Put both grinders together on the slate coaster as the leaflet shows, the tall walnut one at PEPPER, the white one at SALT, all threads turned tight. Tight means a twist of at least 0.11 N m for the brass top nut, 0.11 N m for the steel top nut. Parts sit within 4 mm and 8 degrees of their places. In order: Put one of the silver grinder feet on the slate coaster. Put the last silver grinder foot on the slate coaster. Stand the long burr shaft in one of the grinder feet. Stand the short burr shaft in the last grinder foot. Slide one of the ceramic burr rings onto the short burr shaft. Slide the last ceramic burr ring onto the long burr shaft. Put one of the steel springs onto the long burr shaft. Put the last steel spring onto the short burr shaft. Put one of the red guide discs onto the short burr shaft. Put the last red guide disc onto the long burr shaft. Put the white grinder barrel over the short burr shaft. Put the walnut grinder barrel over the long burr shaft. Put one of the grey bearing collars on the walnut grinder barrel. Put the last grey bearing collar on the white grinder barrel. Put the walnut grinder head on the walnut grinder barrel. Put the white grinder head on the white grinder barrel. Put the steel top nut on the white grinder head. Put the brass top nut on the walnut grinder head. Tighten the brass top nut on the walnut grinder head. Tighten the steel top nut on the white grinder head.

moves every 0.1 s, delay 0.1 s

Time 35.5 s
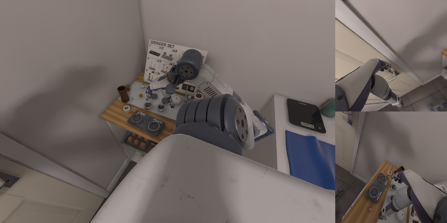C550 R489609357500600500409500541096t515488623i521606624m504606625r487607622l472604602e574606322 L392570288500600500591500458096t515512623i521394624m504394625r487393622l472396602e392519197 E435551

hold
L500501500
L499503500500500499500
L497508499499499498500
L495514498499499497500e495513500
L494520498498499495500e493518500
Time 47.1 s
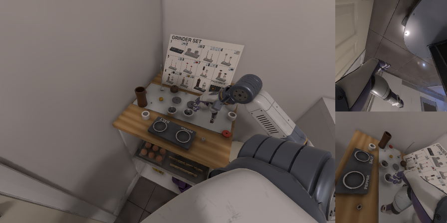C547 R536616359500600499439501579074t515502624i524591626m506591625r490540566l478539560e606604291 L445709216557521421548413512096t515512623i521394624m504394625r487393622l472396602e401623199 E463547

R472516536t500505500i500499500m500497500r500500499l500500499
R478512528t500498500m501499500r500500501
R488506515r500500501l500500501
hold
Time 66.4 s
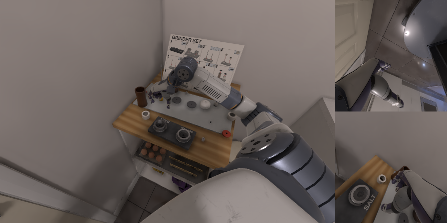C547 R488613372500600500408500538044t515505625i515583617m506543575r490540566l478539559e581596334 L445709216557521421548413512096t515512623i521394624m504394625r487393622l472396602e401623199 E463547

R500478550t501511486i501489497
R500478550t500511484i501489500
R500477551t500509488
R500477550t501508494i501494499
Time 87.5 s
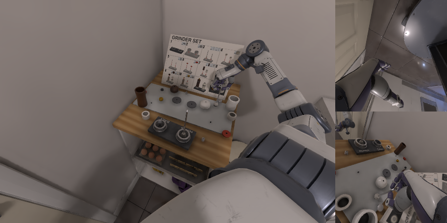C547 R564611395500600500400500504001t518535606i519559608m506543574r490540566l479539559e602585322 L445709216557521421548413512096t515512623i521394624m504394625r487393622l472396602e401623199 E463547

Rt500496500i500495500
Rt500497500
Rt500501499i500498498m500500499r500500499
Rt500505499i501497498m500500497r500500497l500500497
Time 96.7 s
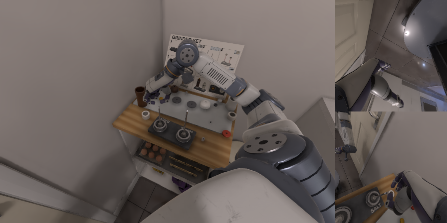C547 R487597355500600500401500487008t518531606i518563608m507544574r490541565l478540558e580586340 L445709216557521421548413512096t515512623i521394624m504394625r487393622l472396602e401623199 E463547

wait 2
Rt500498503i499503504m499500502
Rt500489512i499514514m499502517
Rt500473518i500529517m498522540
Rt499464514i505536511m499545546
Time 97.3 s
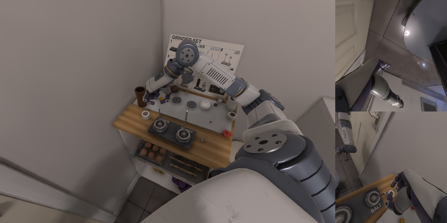C547 R487597355500600500401500487013t518528611i517568614m506543579r490540566l479539559e580586340 L445709216557521421548413512096t515512623i521394624m504394625r487393622l472396602e401623199 E463547

Ri505524503m501554531
Rt498483499i505510499m502537512
Rt498492498i503504499m502523501
hold
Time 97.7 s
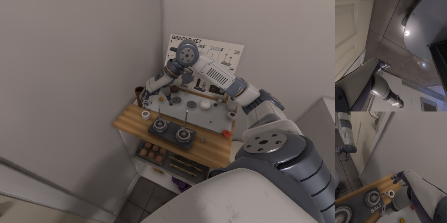C547 R487597355500600500401500487092t516492624i522602625m506596626r490540566l479539559e580586340 L445709216557521421548413512096t515512623i521394624m504394625r487393622l472396602e401623199 E463547

Rm500506499
R500500501t500505501i500493501m500494499
R497505505498504500500t500512501i500488501m500488500
R493511510496510501500t500514501i500487500m500488500
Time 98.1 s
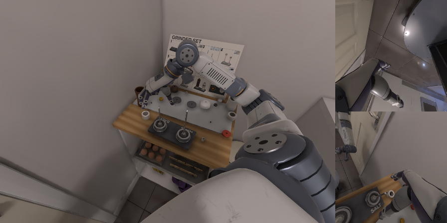C547 R487597355500600500401500487096t515489623i524604625m507605625r490540566l479539559e580586340 L445709216557521421548413512096t515512623i521394624m504394625r487393622l472396602e401623199 E463547

R490517515494514502500t500513500i500489500m500487500
R488520517493516502500t500512500i500488500m500488500
R487522518492518502500t500512500i500489500m500488500
R487523518493518502500t500505500i500498500m500499500
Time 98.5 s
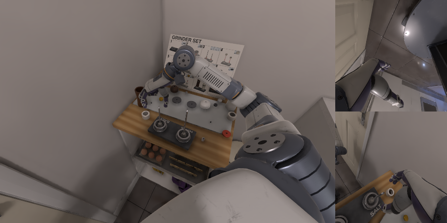C547 R484603360498600492400498504067t515506624i524587625m507587625r490540566l479539559e578590340 L445709216557521421548413512096t515512623i521394624m504394625r487393622l472396602e401623199 E463547

R488522518493518502500t500507500i500498500m500498500r500500497l500500498
R488522518493518502500t500499500r499500500l500500501
R487522518493518502500t500504500i500496500m500495500r500500499l500500499
R487522518494518502500t500501500r500500502l500500501
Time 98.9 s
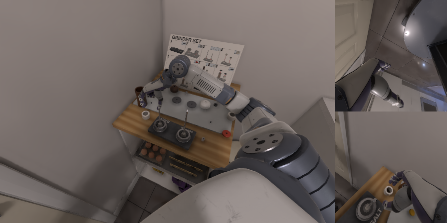C547 R478612367492598483405497530054t515514624i524582625m507583625r490540564l479539558e575595338 L445709216557521421548413512096t515512623i521394624m504394625r487393622l472396602e401623199 E463547

R488522517494517502500t500504500m500499500r500500501
R488522516493517502500t500499500m500499500
R490518514494514502500t500499500
R492513511496511502500
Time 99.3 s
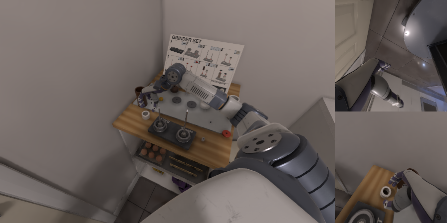C547 R473621374484596476415499552049t515516624i524579625m507580625r490540566l478539559e571600337 L445709216557521421548413512096t515512623i521394624m504394625r487393622l472396602e401623199 E463547

R496507506498506501500
hold
R500500500
hold
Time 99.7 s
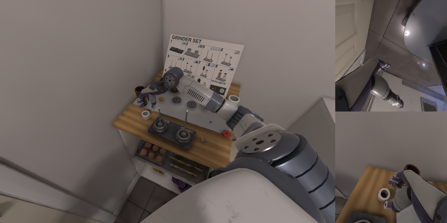C547 R470624377480594474420500561050t515514624i524579625m506579625r490540566l478539559e569602337 L445709216557521421548413512096t515512623i521394624m504394625r487393622l472396602e401623199 E463547

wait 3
R499508498
R497515496
R496519495
R497516496
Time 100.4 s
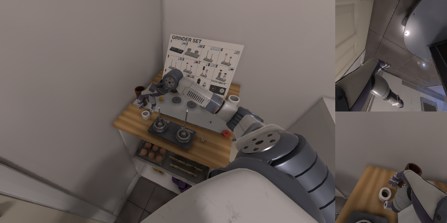C547 R470626376480594474420500561050t515514624i524579625m506579625r490540566l478539559e569603336 L445709216557521421548413512096t515512623i521394624m504394625r487393622l472396602e401623199 E463547

R498510497
R499504499
hold
hold
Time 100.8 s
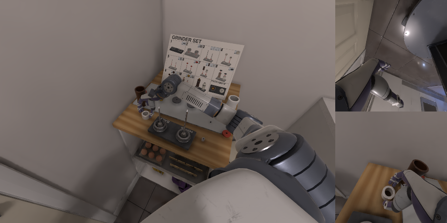C547 R469631375480594474420500561050t515514624i524579625m506579625r490540566l478539559e569605334 L445709216557521421548413512096t515512623i521394624m504394625r487393622l472396602e401623199 E463547

hold
Rt500505500i500495500m500495500
hold
Rt500505500i500495500m500495500
Rt500504500i500495500m500495500
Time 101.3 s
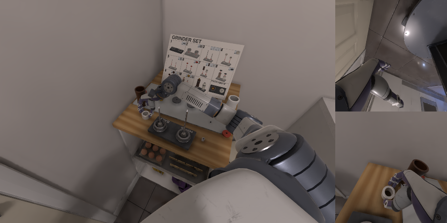C547 R469632375480594474420500561042t515518624i524575626m506575625r490540566l478539559e569605334 L445709216557521421548413512096t515512623i521394624m504394625r487393622l472396602e401623199 E463547

Rt500504500i500495500m500495500
Rt500504500i500495500m500495500
Rt500500499i500499500m500499500
Rt500510498i500495499m500496499r500500499
Rt501520495i499491498m499492497r500500497l501500497
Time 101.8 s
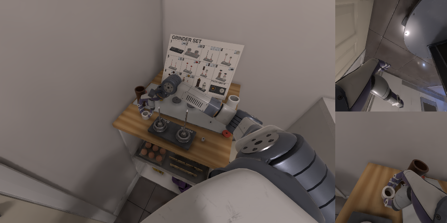C547 R469632375480594474420500561035t515520625i524571626m506570626r490540566l478539559e569605334 L445709216557521421548413512096t515512623i521394624m504394625r487393622l472396602e401623199 E463547

Rt502527493i499487497m499488496
Rr500500497
Ri498486496m500487495r500500497l501501498
Rt503525493l501501498
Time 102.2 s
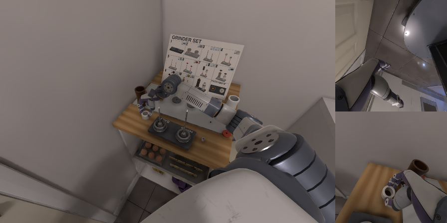C547 R469632375480594474420500561032t515523624i524570626m506569625r490540563l479539556e569605334 L445709216557521421548413512096t515512623i521394624m504394625r487393622l472396602e401623199 E463547

Ri498486496r500500497l500500498
Rm500488496r500500497l500500498
R500497499
R500484499500499500500r500501497l500501498
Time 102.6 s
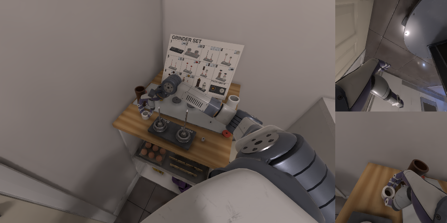C547 R469632375480594474420500561032t515523624i524570625m506569625r490540560l479540554e569605334 L445709216557521421548413512096t515512623i521394624m504394625r487393622l472396602e401623199 E463547

R501469499500498500500
R502455498500492500500
R504447496500487500500r500501499l500501499
R508445492500484500500
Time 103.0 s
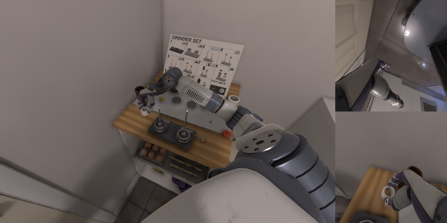C547 R469621374481594473418500557032t515523624i524570625m506569625r490541557l478541552e568601337 L445709216557521421548413512096t515512623i521394624m504394625r487393622l472396602e401623199 E463547

R513447487500483500500
R520454479500483500500r500502499
R526460473500483500500
R531466468499483500500
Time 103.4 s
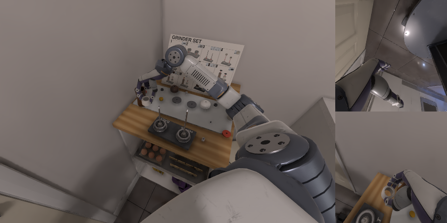C547 R474602370487595470408500540032t515523624i524570625m506569625r490542556l478542551e569593343 L445709216557521421548413512096t515512623i521394624m504394625r487393622l472396602e401623199 E463547

R531472468499484500500
R524486475499488500500
R515499484499492500500
R507504492
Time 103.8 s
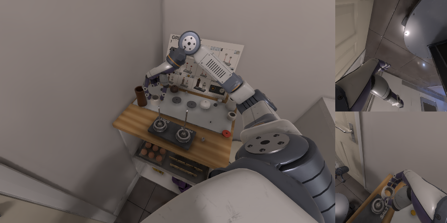C547 R487589357494595469401499517032t515522624i524570625m506569625r490543556l478542551e576588342 L444709216557521421548413512096t515512623i521394624m504394625r487393622l472396602e400623199 E463547

hold
hold
R500501500
hold
hold
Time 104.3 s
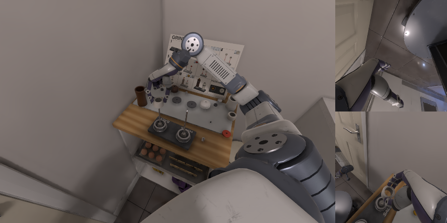C547 R489590355495594467401500513032t515523624i524570625m506569625r490543556l478542551e578588341 L445709216557521421548413512096t515512623i521394624m504394625r487393622l472396602e401623199 E463547

hold
R500512500500499498500
R499525500500499497500
R498536500499500495500
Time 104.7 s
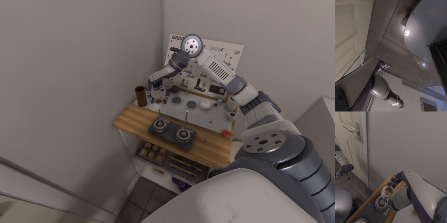C547 R489593355497594467401501513032t515522624i524570625m506569625r490543556l478542551e578588341 L445709216557521421548413512096t515512623i521394624m504394625r487393622l472396602e401623199 E463547

R498540500499501494500
R498541500499500493500
R498541500499500492500
R497536500500500493500
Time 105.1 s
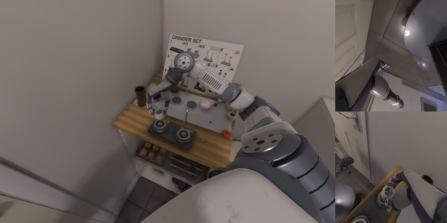C547 R488607355504594466401509513032t515523624i524570625m506569625r490543556l478542551e578592338 L445709216557521421548413512096t515512623i521394624m504394625r487393622l472396602e401623199 E463547

R498529500500500494500
R499517500
hold
hold
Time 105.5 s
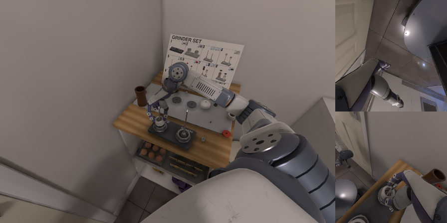C547 R488619355512593465402517513032t515523624i524570625m506569625r490543556l478542551e576595337 L445709216557521421548413512096t515512623i521394624m504394625r487393622l472396602e401623199 E463547

hold
R500500500
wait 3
R500500500
R499502501
R499503501
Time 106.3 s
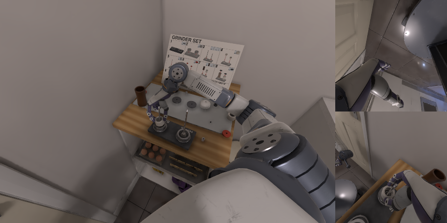C547 R488619355511593466402517513032t515523624i524570625m506569625r490543556l478542551e576595337 L445709216557521421548413512096t515512623i521394624m504394625r487393622l472396602e401623199 E463547

R499504500t504526492i497486496
R500504500
R499504500
R500503500500500502500
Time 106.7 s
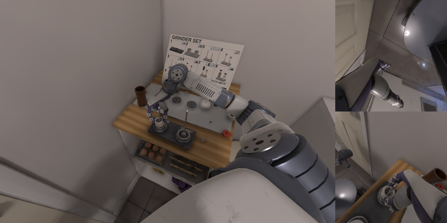C547 R487621355511593466402517513032t516523624i523570625m506569625r490543556l478542551e576596337 L445709216557521421548413512096t515512623i521394624m504394625r487393622l472396602e401623199 E463547

R502503500501500505500
R503504499501500508500
R504505499501500510500
R500500500500500500500
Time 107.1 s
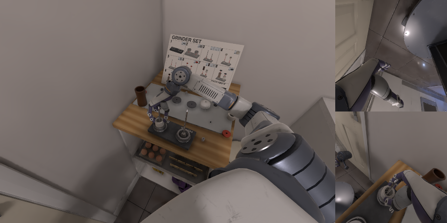C547 R488622355506594466401511513032t516523624i523570625m506568625r490543556l478542551e579596335 L445709216557521421548413512096t515512623i521394624m504394625r487393622l472396602e401623199 E463547

hold
Rt501525493
hold
hold
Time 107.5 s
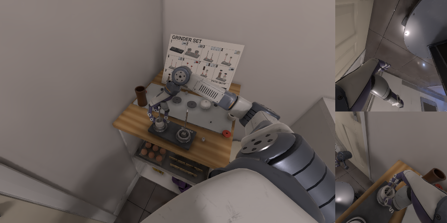C547 R488622355506594466401511513032t517522624i523570625m506568625r490543556l478542551e580596335 L445709216557521421548413512096t515512623i521394624m504394625r487393622l472396602e401623199 E463547

hold
hold
Rt500526493
R500501500
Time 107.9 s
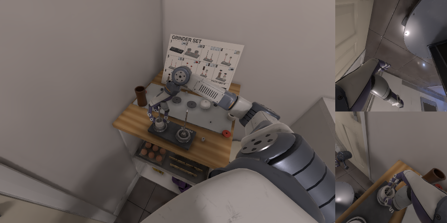C547 R488622355506594466401511513032t516522624i523570625m506568625r490543556l478542551e579596335 L445709216557521421548413512096t515512623i521394624m504394625r487393622l472396602e401623199 E463547

R501503499501500503500
R503504499501500507500
R504503499501500508500
R503503500501501506500
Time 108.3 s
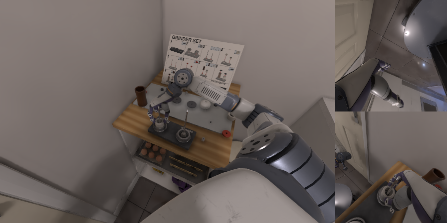C547 R488623355500595467401505513032t515522624i523570625m506569625r490543556l478542551e581597333 L445709216557521421548413512096t515512623i521394624m504394625r487393622l472396602e401623199 E463547

R501504500500501504500
R500504500
hold
hold
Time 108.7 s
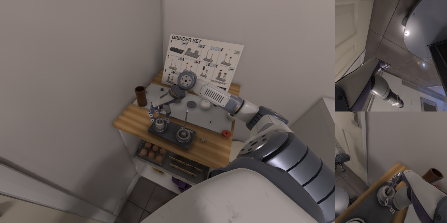C547 R488624355495595468401499514032t515522624i523569625m506568625r490543556l478542551e584597331 L445709216557521421548413512096t515512623i521394624m504394625r487393622l472396602e401623199 E463547

hold
hold
R500500500500500500500
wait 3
Rt500519495i499490498m500492497
Rt500505499i500497499m500498499
Rt500499500i500501500m500501500
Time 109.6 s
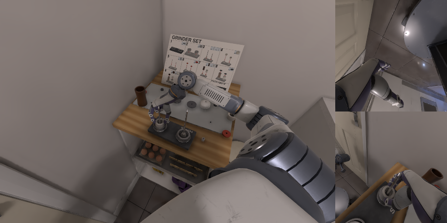C547 R488624355495595468401499514032t515522624i523570625m506569625r490543556l478542551e584597331 L445709216557521421548413512096t515512623i521394624m504394625r487393622l472396602e401623199 E463547

Rt500497500i500503500m500503500
Rt500495500i500505500m500506500
Rt500492500i500510500m500511500r500499502l500500503
Rt500494500i500507500m500511500r500498506l501498505
